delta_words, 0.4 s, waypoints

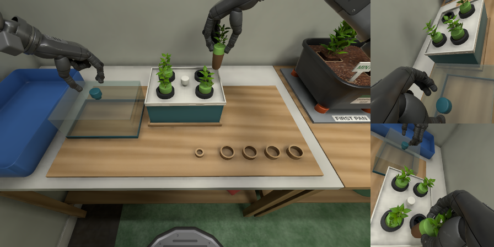R 95 223 444, 1 100 -1, -92 1 39, 26, tips 15 25 124, 21 67 125, 4 66 126, -13 60 122, -28 63 110. L -276 292 375, 0 100 0, -71 0 -71, 44, tips 15 -17 124, 24 -76 125, 7 -76 125, -9 -40 66, -22 -39 59. Base. Head 0 41. Camera 1245, 0 79 61, 100 0 0

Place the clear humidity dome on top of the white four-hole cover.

R left 35 down 33 away 31 tipaway 1 close 15t500510498i500494499m500495498r500500500l500501500 L tipaway 0 open 1t500500500i500500500m500501500r500500500l500500500 B500500500
